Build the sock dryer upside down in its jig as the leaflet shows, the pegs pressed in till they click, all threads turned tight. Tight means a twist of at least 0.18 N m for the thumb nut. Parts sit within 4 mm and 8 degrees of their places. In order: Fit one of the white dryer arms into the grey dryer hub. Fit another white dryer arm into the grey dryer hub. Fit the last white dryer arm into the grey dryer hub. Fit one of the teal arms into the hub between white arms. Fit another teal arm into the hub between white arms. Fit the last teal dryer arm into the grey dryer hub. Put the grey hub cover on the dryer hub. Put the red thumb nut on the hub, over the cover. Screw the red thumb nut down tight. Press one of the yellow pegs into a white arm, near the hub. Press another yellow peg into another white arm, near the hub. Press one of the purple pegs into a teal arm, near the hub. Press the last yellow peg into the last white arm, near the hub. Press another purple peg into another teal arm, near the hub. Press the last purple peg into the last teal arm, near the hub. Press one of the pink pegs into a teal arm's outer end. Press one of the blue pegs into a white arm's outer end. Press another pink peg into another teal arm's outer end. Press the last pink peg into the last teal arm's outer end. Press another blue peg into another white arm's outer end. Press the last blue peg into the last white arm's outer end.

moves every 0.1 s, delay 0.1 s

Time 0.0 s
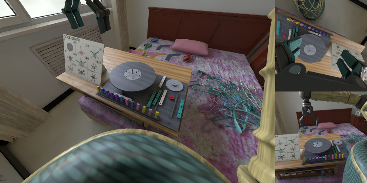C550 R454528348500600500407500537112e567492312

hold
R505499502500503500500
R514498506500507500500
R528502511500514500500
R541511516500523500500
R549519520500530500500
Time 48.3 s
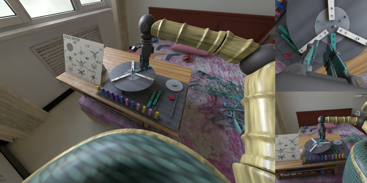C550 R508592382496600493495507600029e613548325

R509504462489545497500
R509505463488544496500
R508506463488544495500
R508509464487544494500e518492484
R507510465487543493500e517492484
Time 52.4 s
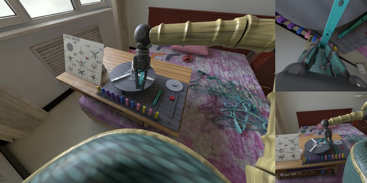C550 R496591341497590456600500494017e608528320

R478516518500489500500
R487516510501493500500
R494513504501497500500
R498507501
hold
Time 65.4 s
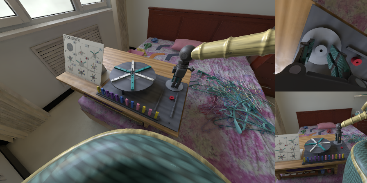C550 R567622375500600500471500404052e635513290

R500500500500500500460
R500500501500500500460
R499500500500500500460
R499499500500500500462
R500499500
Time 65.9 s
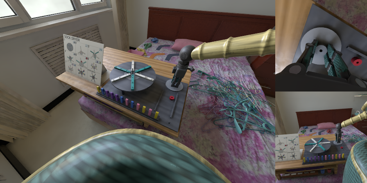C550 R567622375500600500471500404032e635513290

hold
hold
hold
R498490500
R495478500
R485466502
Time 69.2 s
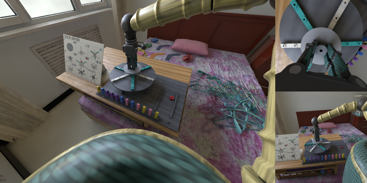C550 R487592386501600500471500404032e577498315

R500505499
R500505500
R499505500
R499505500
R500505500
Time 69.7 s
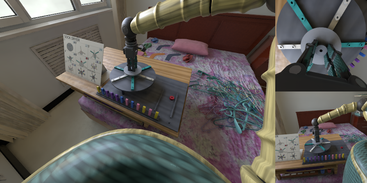C550 R487595385501600500471500404032e577499315

R501505500
R500505500
R500505500
R500506500
R500506500
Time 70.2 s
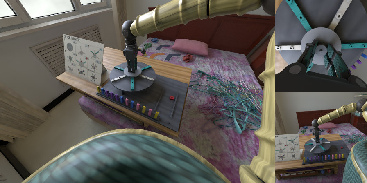C550 R488598385501600500472500404032e577500316

R500505500
hold
hold
R500500500500500500514
hold
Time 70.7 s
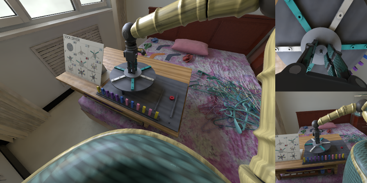C550 R487600386501600500471500404032e577501317

hold
hold
R500498499
R500490500
R501481500
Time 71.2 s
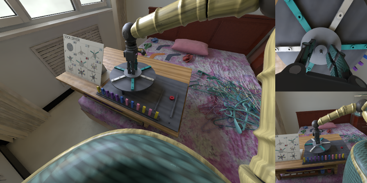C550 R488599385501600500471500404046e577500317

R505478497
R512481492
R525488483
R538494476
R546500471e545492475
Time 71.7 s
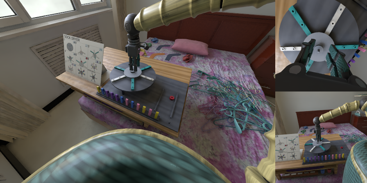C550 R494590382501600500471500404046e583495310

R548504469
R549507469
R549509469
R549511469
R548514469e543505470
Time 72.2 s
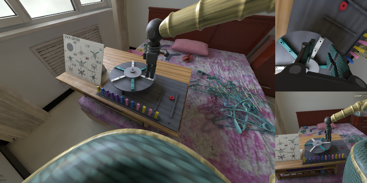C550 R522593364500600501471501404046e611491292

R547516470
R546518471499500500500
R543522472
R538525475
R529526481
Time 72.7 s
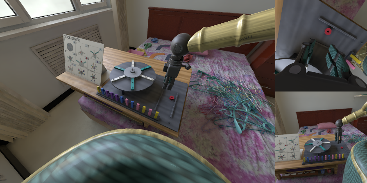C550 R547604348500600500471500404046e632496276

R519524488e516512494
R510519494
R504512498
R500506499
hold
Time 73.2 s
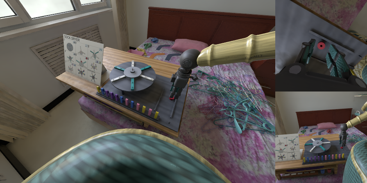C550 R555614344500600500472500404046e636500275

hold
hold
R499510500
R498519500
R498521500
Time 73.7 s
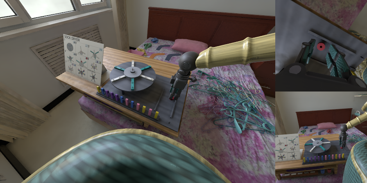C550 R555618343500600500471500404046e636501278

R499516500
R500508499501500500500
hold
hold
R500501500500500500460
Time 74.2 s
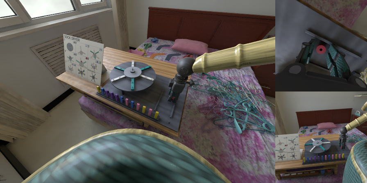C550 R555622343500600500471501404046e635502280

R500501500500500500460
R500502501501500501460
R500502501501500501474
hold
hold
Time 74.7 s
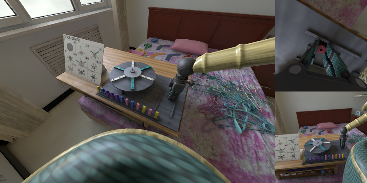C550 R555622343500600501471500404025e635502280

hold
hold
R500493501500499500500
R499483502500496500500
R493471505500487500500
R485464509500477500500
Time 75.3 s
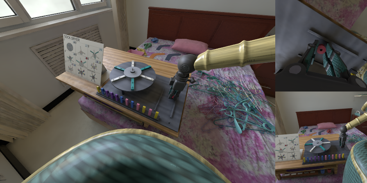C550 R554617344500600501476500403025e636501278

R475463516500467500500e494501510
R467466521500460500500e489506521
R464472524500457500500e485509528
R463477524500456500500e483511531
R463481524500456500500e482513532
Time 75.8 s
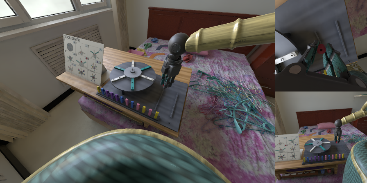C550 R537598355500600500551500414025e629504288

R463484523500457500500
R463486523500456501500
R463487523500456501500
R463488524501456501500
R462489524501457500500
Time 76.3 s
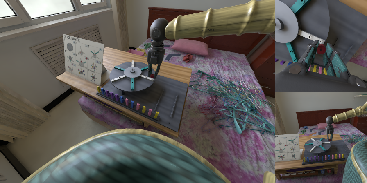C550 R517590367500600500598500480025e617511305

R460491524501457500500
R459492526500457500500e469521532
R461494525500462500500
R463497523501467501500
R468500519501474501500
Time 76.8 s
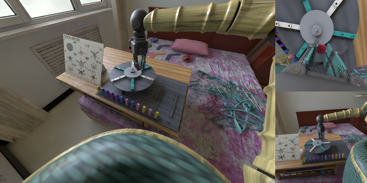C550 R495586381500600500586500552025e599520321

R475503515501481500500
R484506510501488500500
R492507506500493500500
hold
R500501500501499501500
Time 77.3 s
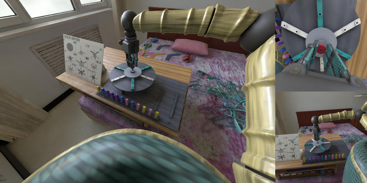C550 R487589386500600500572500569025e592524326

hold
R500500500500500500500
hold
hold
R500501499
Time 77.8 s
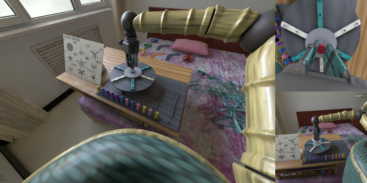C550 R487589386500600500572500569025e592525326

R500503499
R500505500
R500505500
R500506499
R500506499
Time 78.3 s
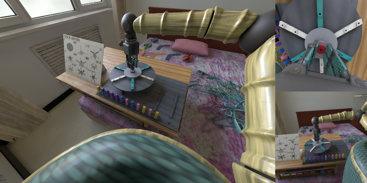C550 R487591386500600500572500569025e592525326

R500507500
R500506501
hold
hold
hold
R500500500499513499506
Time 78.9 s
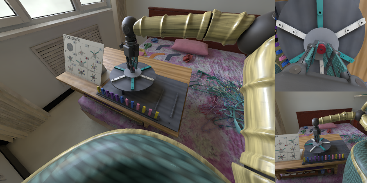C550 R488593386500600500572500569025e592527327

R500500500499526499500
R499500500500536500500
R500500500501543500500
R500500500500546500500
R500500500500547499500
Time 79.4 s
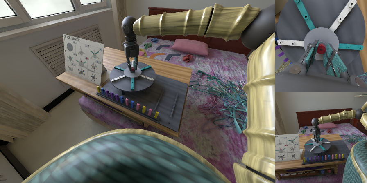C550 R487593386500600500599500516025e589519324

R500500500500547499500e492482493
R500500500500547499500
R500500500500547499500
R500501500500547499500
R500501500500547499500
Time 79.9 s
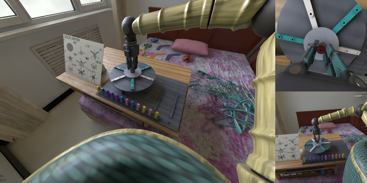C550 R487594386500600500574500433025e584508320

R501501500500546499500
R501501500500546499500
R501501500500546499500
R500501500500540499500
R500501500500531499500
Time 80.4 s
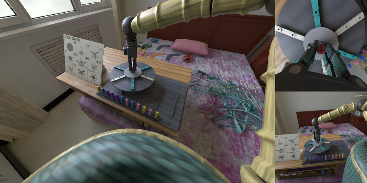C550 R487594386500600500505500400025e577499315

R500501500500517500500
R500501500501506500500
hold
hold
R500501500500487500514
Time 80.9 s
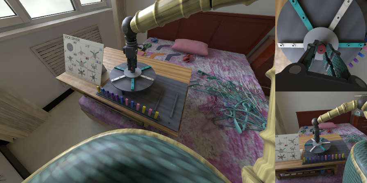C550 R487594386500600500474500403025e573494313

R500501500500472500500
R500500501500460500500
R500499500500452500500
R499499500500448500500
R500500500500447500500
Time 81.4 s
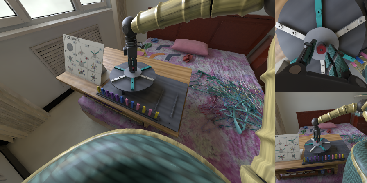C550 R487594386500600500539500408039e582504318

R500500500500448500500
R499500499500448500500
R499500500500447500500
R500500500500447500500
R500500500500448500500
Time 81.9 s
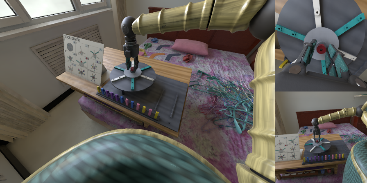C550 R487594386500600500599500483039e589517324

R500500500500448500500
R499500500499447500500e508525509
R499500500499447500500
R500501500500448500500
R500500499500448500500
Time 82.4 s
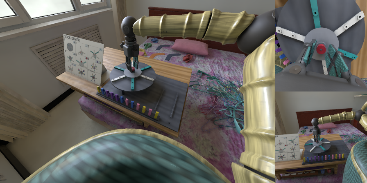C550 R487594386500600500567500574039e592529328

R500500499500448500500
R500500501500447500500
R500500500500447500500
R499500500500448500500
R499500500499448500500e502518505
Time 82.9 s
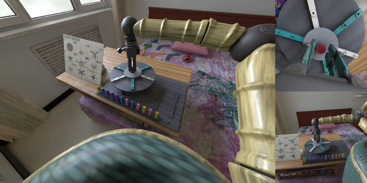C550 R488594385500600501474500597039e594538330

R500500500500448500500
R500500500500447500500
R500499500500449500500
R499500500500457500500
R499501500500470500500
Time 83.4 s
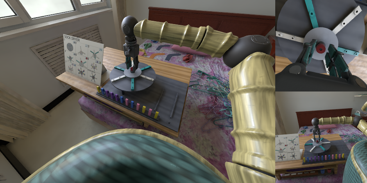C550 R488593386500600500409500541039e595544332

R500500499500495500500e500504501
R500500499500519500482
R500500500500537499500
R500500500500547499500
R499499500500550500500
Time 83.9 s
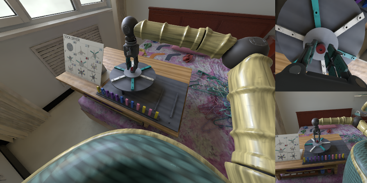C550 R487594386500600500415500553026e595542332

R500499500500551500500
R500499500500551500500e499488497
R500499500500550500500
R500500500500550500500
R500500500501551500500
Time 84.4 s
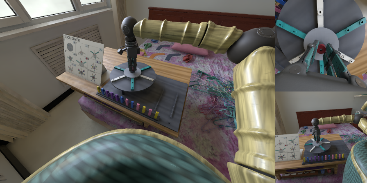C550 R487594386500600500495500600025e594535330

R500500500501551500500
R500500500500551500500
R500500500500551499500
R500500500500551499500e495485495
R500500500500551500500
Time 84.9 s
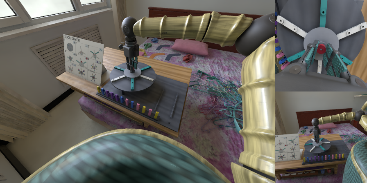C550 R487594386500600500579500561025e592526327

R501500500500550500500
R500500500500550499500
R500500500500551499500
R500500500500551499500
R501500500500551499500
